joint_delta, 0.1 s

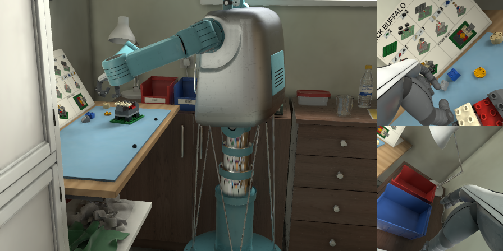R joints -9 59 65 131 81 -109 13, 300 -468 284, 0 0 -100, 100 0 0, 96, tips 15 -12 123, 21 106 124, 4 106 125. L joints 70 42 -75 117 35 -92 82, 499 181 106, 0 0 -100, -97 -24 0, 13, tips 17 -27 106, 18 -67 108, 6 -44 74. Torso joints 334. Base. Camera -590 1696 557, 41 -86 -29, -90 -43 0

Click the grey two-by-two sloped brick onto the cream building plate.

L501450505341480519524495t501496500i500505500m500500500
